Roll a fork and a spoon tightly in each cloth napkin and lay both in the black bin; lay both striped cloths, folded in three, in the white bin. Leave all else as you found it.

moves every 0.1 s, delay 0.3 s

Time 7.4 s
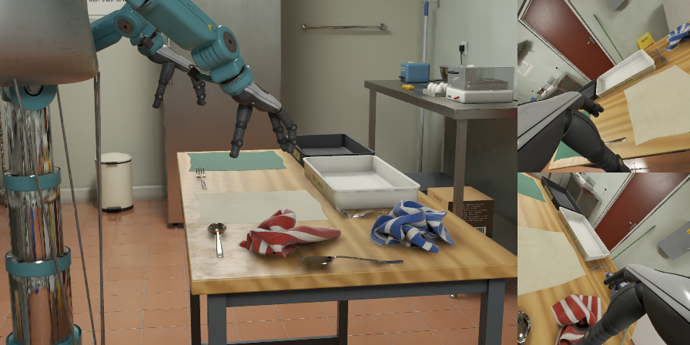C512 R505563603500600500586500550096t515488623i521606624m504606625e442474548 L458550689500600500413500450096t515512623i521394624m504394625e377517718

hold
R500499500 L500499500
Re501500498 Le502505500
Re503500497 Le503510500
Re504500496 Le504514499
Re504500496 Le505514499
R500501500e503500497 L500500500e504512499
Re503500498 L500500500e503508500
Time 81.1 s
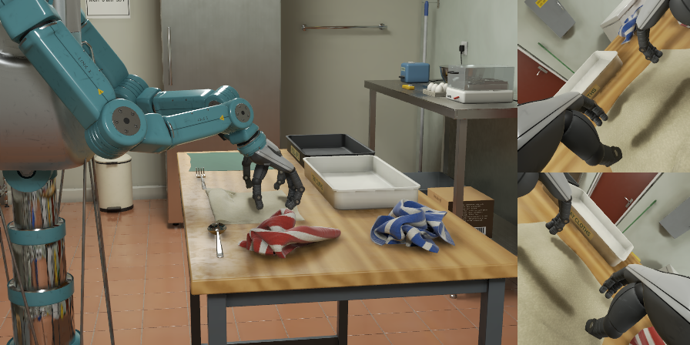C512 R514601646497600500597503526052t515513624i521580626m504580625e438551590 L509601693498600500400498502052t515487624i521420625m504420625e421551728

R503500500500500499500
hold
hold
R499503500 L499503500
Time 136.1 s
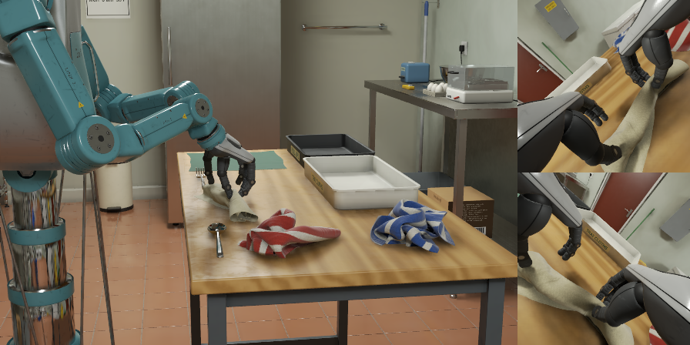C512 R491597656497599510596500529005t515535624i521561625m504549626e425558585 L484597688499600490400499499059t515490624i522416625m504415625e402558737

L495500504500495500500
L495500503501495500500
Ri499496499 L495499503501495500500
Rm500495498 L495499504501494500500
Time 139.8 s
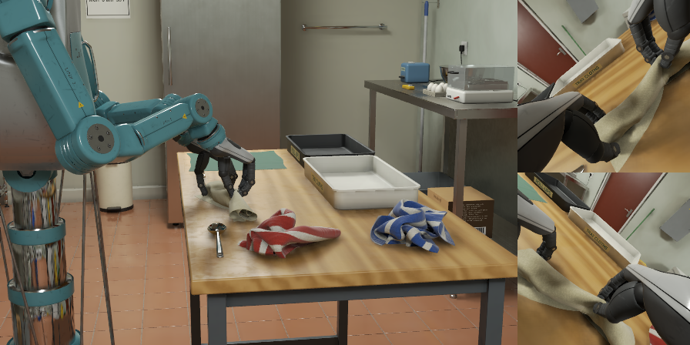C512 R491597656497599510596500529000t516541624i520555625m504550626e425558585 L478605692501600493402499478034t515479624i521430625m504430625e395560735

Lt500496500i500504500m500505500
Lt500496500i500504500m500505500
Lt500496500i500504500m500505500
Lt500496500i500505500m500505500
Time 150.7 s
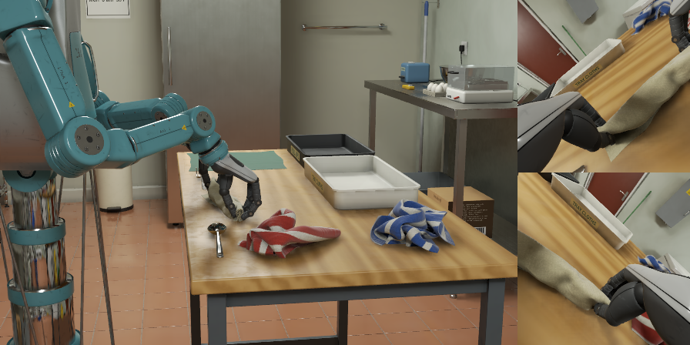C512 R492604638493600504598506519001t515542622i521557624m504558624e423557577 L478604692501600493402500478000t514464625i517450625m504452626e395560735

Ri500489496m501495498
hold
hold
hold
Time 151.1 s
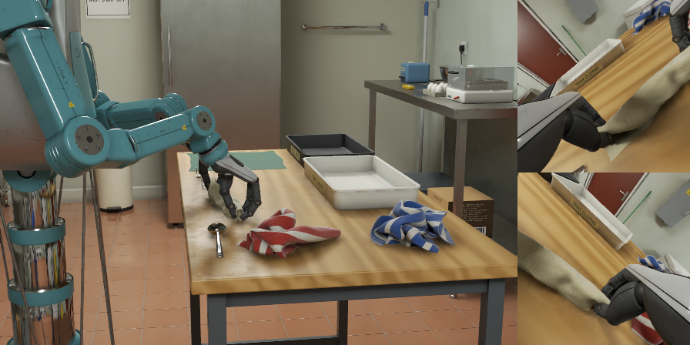C512 R492604638493600504598506519001t515541622i521557625m504558624e423557577 L478604692501600493402500478000t514464625i517450625m504452626e395560735

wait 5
R500498500 L500499500
R500495500 L500496500
R501493500 L501494500
R502493501 L501493500
R501493501 L501493500
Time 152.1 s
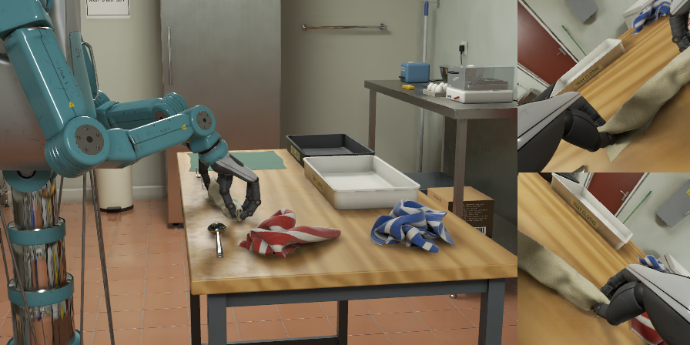C512 R492604638493600504598506519001t515541622i521556625m505557624e423557577 L478603692501600493402499478000t514464625i517450625m504452626e395560735

R501492501 L501492500
R501492500 L501492500
R501493500 L501493500
R501493500 L501493500
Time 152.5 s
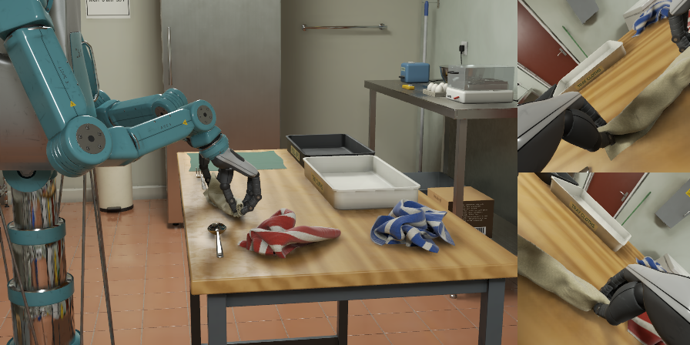C512 R493600638493600504598506519001t515541622i521556625m505557624e424556577 L478600692501600493402499478000t514464625i517450625m504452626e395560735

R501493500 L501492500
R502491500500501500500t501512495 L504491501500501500500
R502489500500503500500 L507489502500502500500
R503487500500504500500 L509488502500503500500
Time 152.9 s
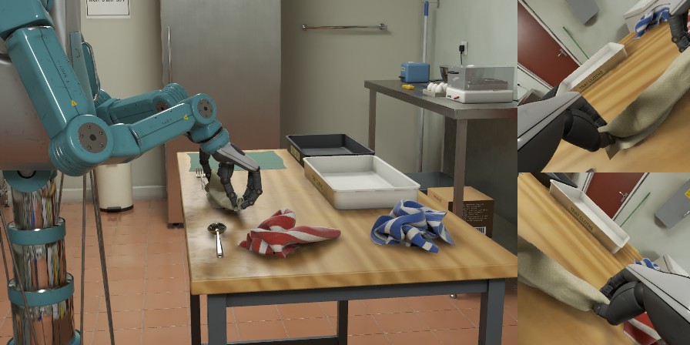C512 R493597638493600504598506519001t515541622i522556625m505557624e424556577 L479597692501600493402500478000t514464625i517450625m504452626e396560735

R503487500500503500500 L510487502500504500500
R503487500500503500500e507497501 L510487502500504500500
R503487500500503501500 L511486501500503500500
R504487500500504500500 L510487501500503500500
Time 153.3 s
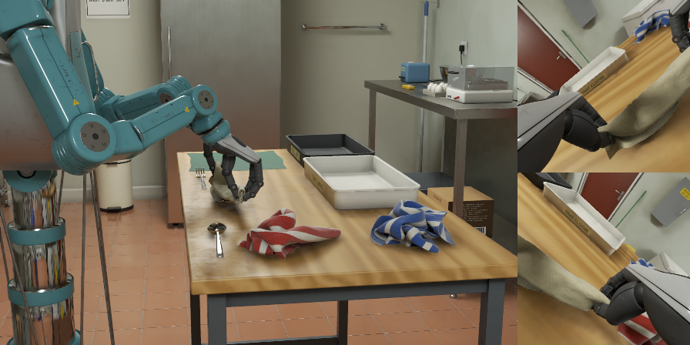C512 R494592638493600504599506515000t515541622i522556625m505557624e426556578 L482592693501600493402500482000t514464625i517450625m504452626e400559736

R504487501500504500500 L510487502500503500500
R503488500500503500500 L509488502500503500500
R502489500500502500500 L508488502500503500500
R502490500500502500500 L507491501500503500500
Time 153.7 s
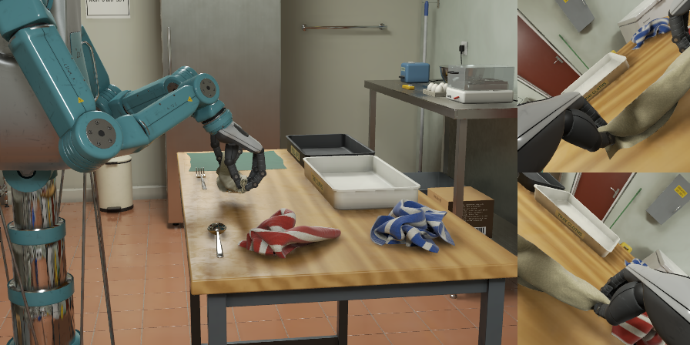C512 R496587638493600504599506509000t515541622i522556625m505557624e429555579 L487587694500600493401500487000t514464625i517450625m504452626e405557737

R502492500500502500500 L506492501500502500500
R502494500500502500500 L504495501
R501497500 L502496500500501500500
L501498500
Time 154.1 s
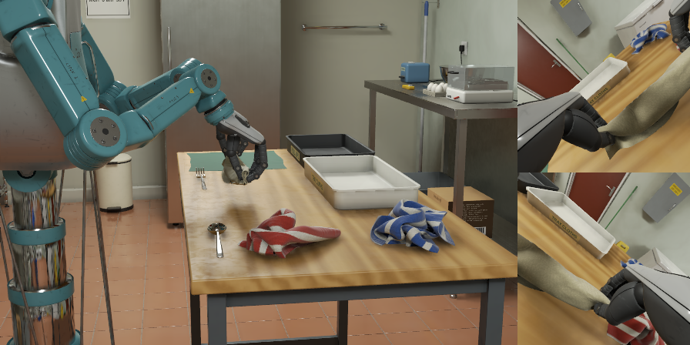C512 R497583638493600505600506506000t515541622i522556625m505557624e430554580 L490583694500600493400500491000t514464625i517450625m504452626e408555737

hold
hold
hold
hold
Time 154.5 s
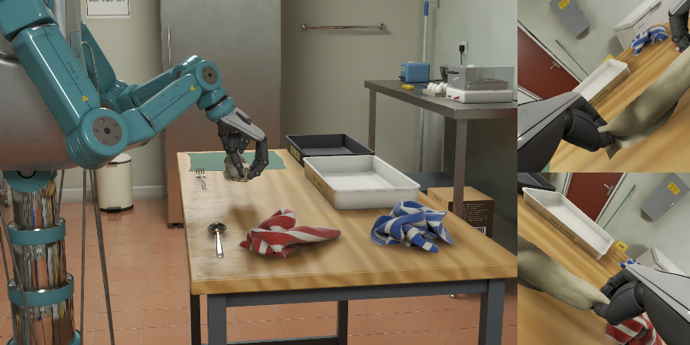C512 R497582638493600505600506505000t515541622i522556625m505557624e431554581 L490582694500600493400500492000t514464625i517450625m504452626e409555737

hold
R500499500
B501501500
hold
B500502500
B500502500
B501503500
B501503500
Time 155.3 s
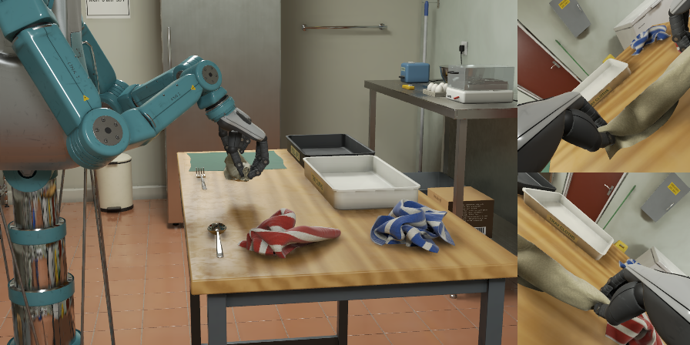C512 R497582639493600505600506505000t515541622i522556625m505557624e431554581 L491582695500600493400499492000t514464625i517450625m504452626e409555738

B501503500
B501503500
B501504500
B500504500
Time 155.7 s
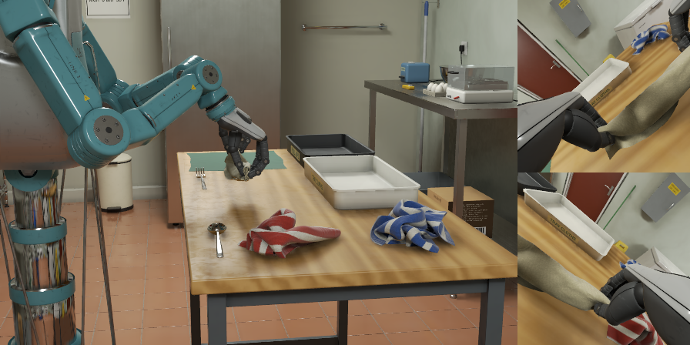C512 R497582640493600505600506505000t515541622i522556625m505557624e431554582 L491582696500600493400499492000t514464625i517450625m504452626e410555739

B501504500
B501504500
B501505500
B501505500
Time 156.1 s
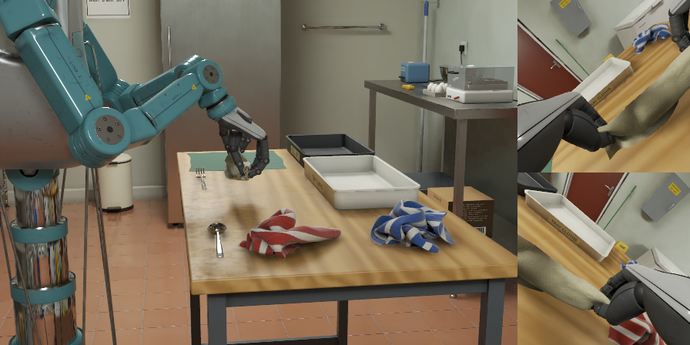C512 R497582642493600505600506505000t515541622i522556625m505557624e431554584 L491582698500600493400500492000t514464625i517450625m504452626e410555741

B501505500
B501505500
B501505500
B502505500
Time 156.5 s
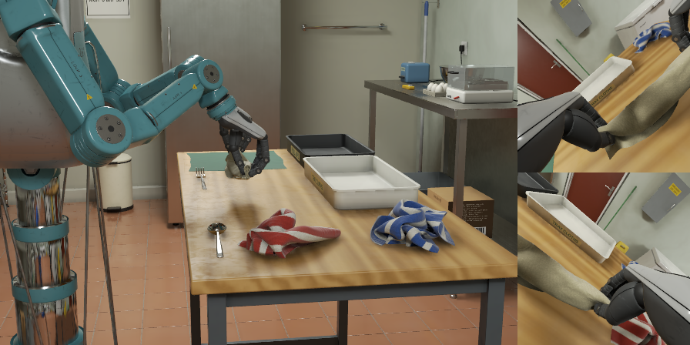C512 R498582644493600505600506505000t515541622i522556625m505557624e431554586 L491582700500600493400500492000t514464625i517450625m504452626e410555743

B502506500
B501506500
B501505500
B501505500
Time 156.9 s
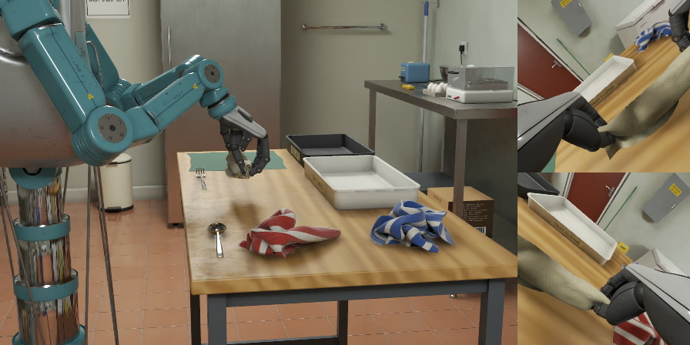C512 R498582646493600505600506505000t515541622i522556625m505557624e432554589 L492582702500600493400500492000t514464625i517450625m504452626e410555745

B501505500
B501505500
B501504500
B501504500
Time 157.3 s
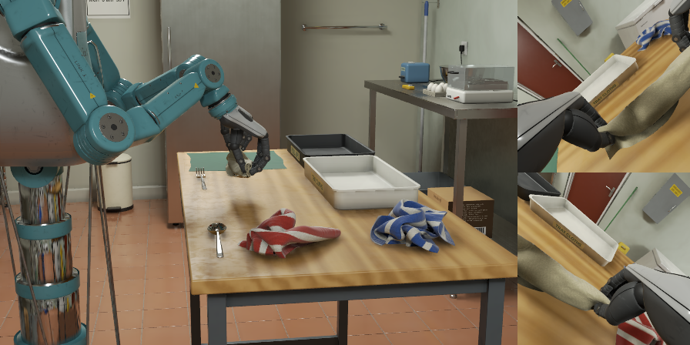C512 R498582649493600505600506505000t515541622i522556625m505557624e432554591 L492582705500600493400500492000t514464625i517450625m504452626e411555748

B501504500
B501504500
B501504500
B501503500
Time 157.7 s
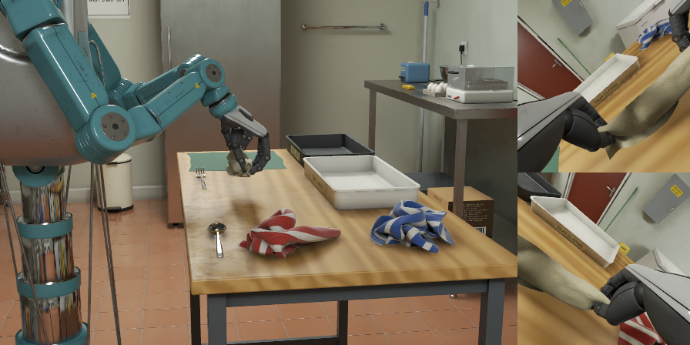C512 R498582650493600505600506505000t515541622i522556625m505557624e432554593 L492582706500600493400500492000t514464625i517450625m504452626e411555750

B501503500
B501503500
hold
B500501500
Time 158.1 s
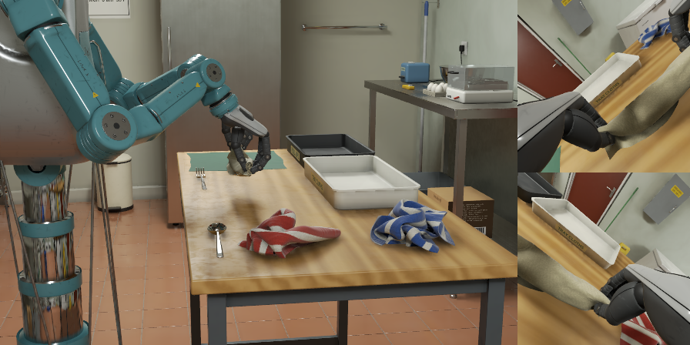C512 R499582652493600505600506505000t515541622i522556625m505557624e432554595 L492582708500600493400500492000t514464625i517450625m504452626e411555751

B500501500
B500501500
hold
hold
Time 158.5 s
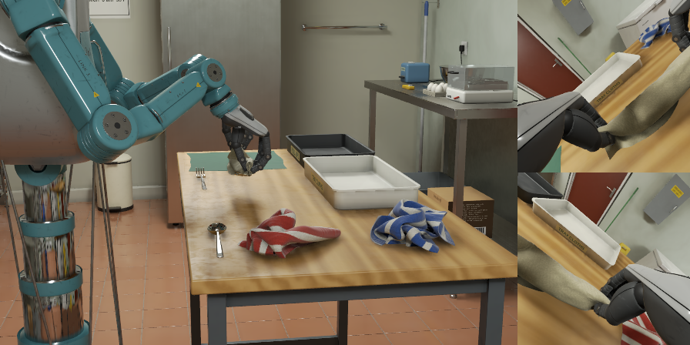C512 R499582653493600505600506505000t515541622i522556625m505557624e433554595 L492582709500600493400500492000t514464625i517450625m504452626e411555752

B500501500
hold
B500501500
B501502500
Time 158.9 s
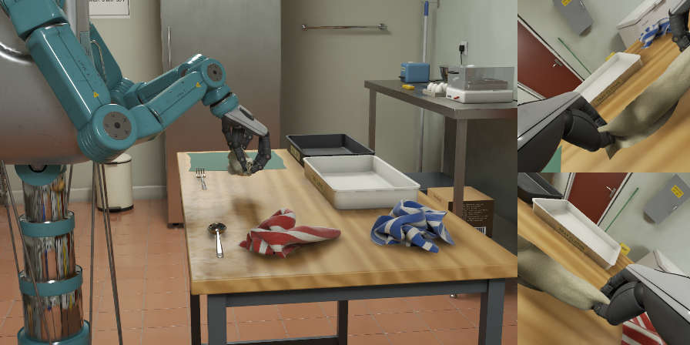C512 R499582653493600505600506505000t515541622i522556625m505557624e433554595 L492582709500600493400500492000t514464625i517450625m504452626e411555752

hold
B501502500
B500503500
B500503500
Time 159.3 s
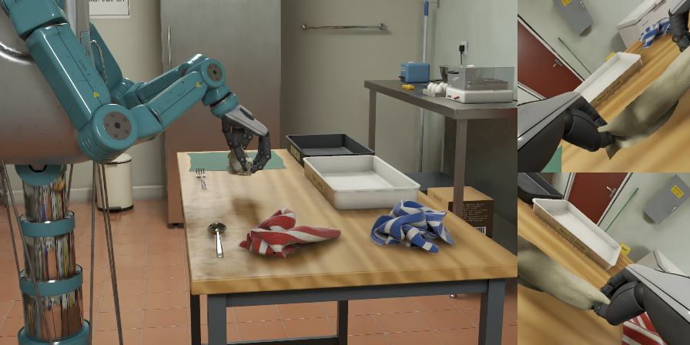C512 R499582654493600505600506505000t515541622i522556625m505557624e433554596 L492582710500600493400500492000t514464625i517450625m504452626e411555753

B501503500
B501504500
B501504500
B501504500
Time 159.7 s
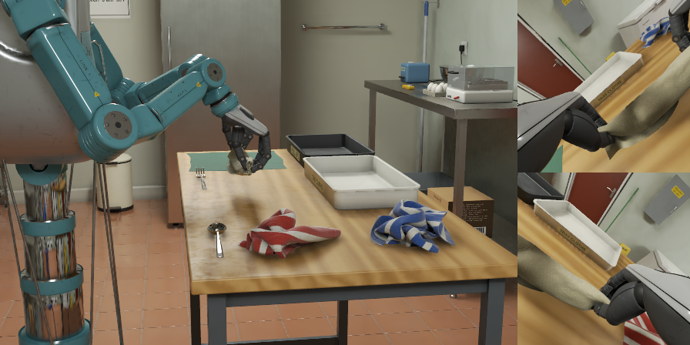C512 R499582655493600505600506505000t515541622i522556625m505557624e433554597 L492582711500600493400500492000t514464625i517450625m504452626e411555754

B501504500
B501505500
B501505500
B501505500
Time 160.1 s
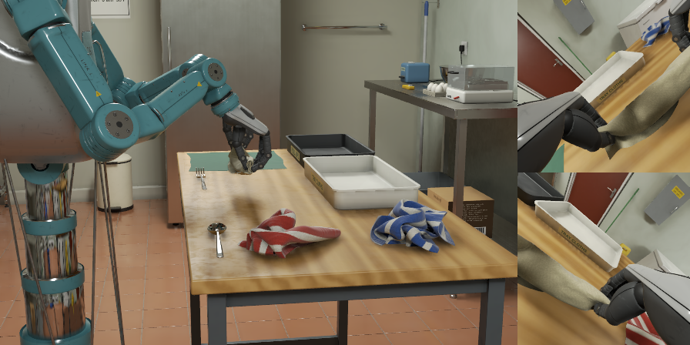C512 R499582657493600505600506505000t515541622i522556625m505557624e433554599 L493582713500600493400500492000t514464625i517450625m504452626e411555756

B501505500
B501505500
B502505500
B502505500
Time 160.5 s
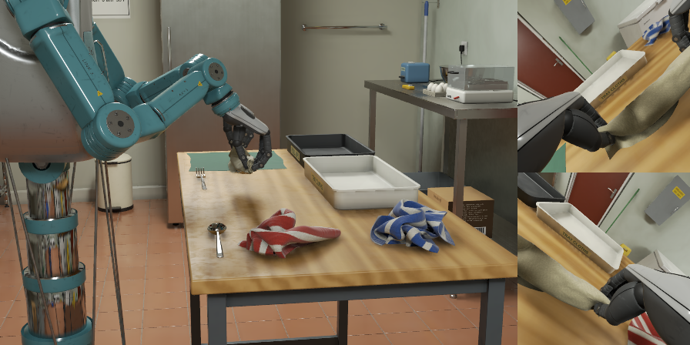C512 R499582659493600505600506505000t515541622i522556625m505557624e433554602 L493582715500600493400500492000t514464625i517450625m504452626e412555758

B501506500
B501506500
B501505500
B501504500
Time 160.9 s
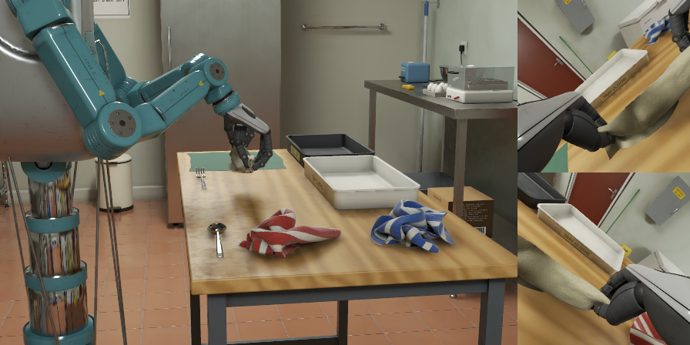C512 R500582661493600505600506505000t515541622i522556625m505557624e434554604 L493582717500600493400499492000t514464625i517450625m504452626e412555761

B501505500
B501505500
B501504500
B501504500
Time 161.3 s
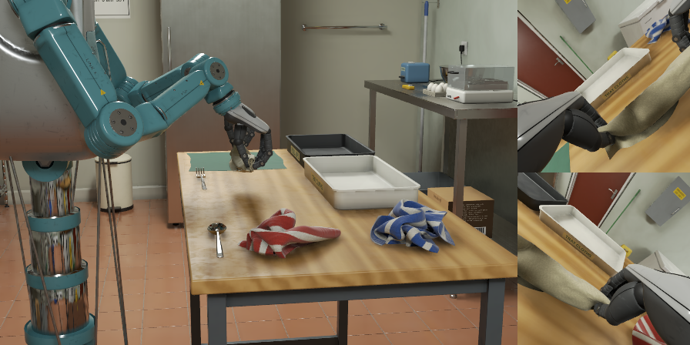C512 R500582664493600505600506505000t515541622i522556625m505557624e434554606 L493582719500600493400500492000t514464625i517450625m504452626e412555763

B501504500
B501504500
B501503500
B501503500
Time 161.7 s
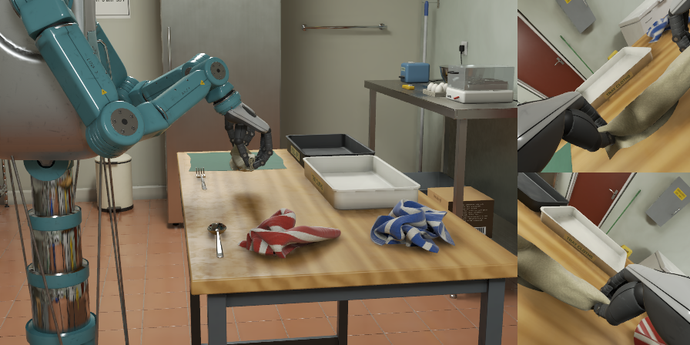C512 R500582665493600505600506505000t515541622i522556625m505557624e434554608 L494582721500600493400500492000t514464625i517450625m504452626e412555765

B501503500
hold
B500502500
hold
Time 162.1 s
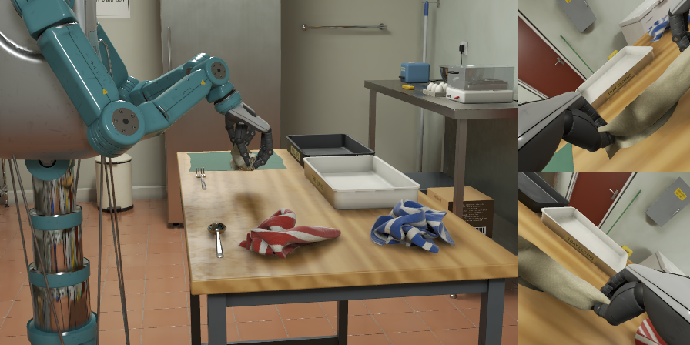C512 R500582667493600505600506505000t515541622i522556625m505557624e434554609 L494582723500600493400500492000t514464625i517450625m504452626e413555766

B500501499
hold
hold
B500501501
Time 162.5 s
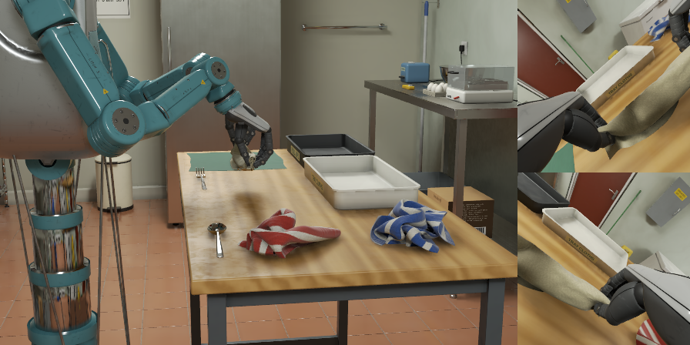C512 R500582668493600505600506505000t515541622i522556625m505557624e434554610 L494582724500600493400500492000t514464625i517450625m504452626e413555767

hold
hold
B501501499
B501502499
B501503500
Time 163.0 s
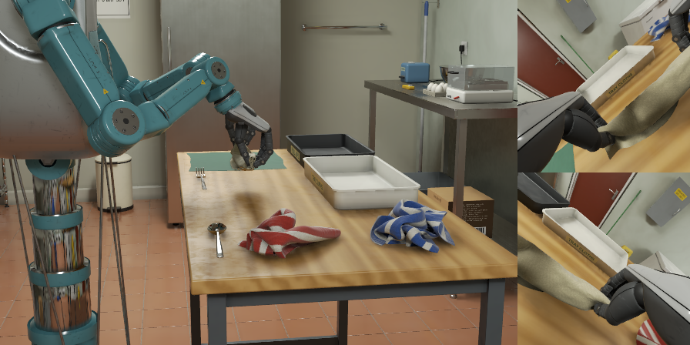C512 R500582668493600505600506505000t515541622i522556625m505557624e434554610 L494582724500600493400500492000t514464625i517450625m504452626e413555767

B500503501
B500503500
B501503500
B501503500
